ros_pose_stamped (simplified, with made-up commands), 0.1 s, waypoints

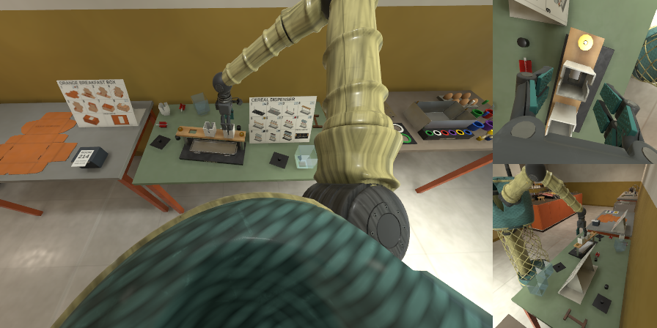R 736 -346 990, 0 -1 -100, -76 65 -1, 76. Base. Head -34 57. Camera 108 -40 1635, 45 -30 -84, -56 -83 0
pose: {position: {x: 0.7362, y: -0.3455, z: 0.9901}, orientation: {x: 0.417, y: -0.909, z: 0.007, w: 0.002}}
gripper: {position: 0.0764}
base: {forward: 0.0000, left: 0.0000, turn_left: 0.000}
head: {pan: -0.599, tilt: 0.999}

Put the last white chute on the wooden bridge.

pose: {position: {x: 0.7363, y: -0.3453, z: 1.0097}, orientation: {x: 0.416, y: -0.909, z: 0.007, w: 0.003}}
head: {pan: -0.581, tilt: 0.995}
